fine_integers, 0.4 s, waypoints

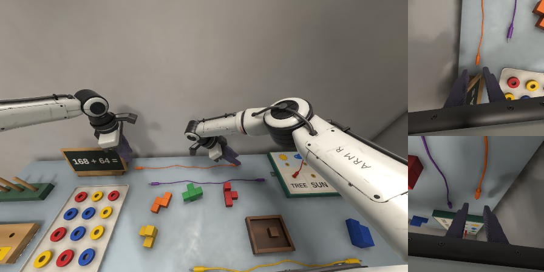R 513 -209 54, -7 -71 -70, 100 -9 0, 34. L 549 255 118, 11 2 -99, -98 -18 -11, 34. Base. Camera 151 -11 567, 72 -9 -69, -13 -99 0
51307,-20881,5400,18460,16856,-7753,3427,54870,25460,11759,-23420,19587,-1102,3367,0,0,0

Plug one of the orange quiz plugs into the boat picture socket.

51350,-20863,1415,18474,16871,-7709,2227,54932,25446,11778,-23425,19580,-1123,3367,11,2,2
